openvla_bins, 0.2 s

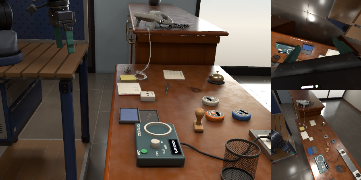R -240 -148 976, 6 93 36, -52 -28 81, 110. Camera 1209, 3 -93 -36

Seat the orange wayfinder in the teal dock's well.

155 136 129 120 103 112 255
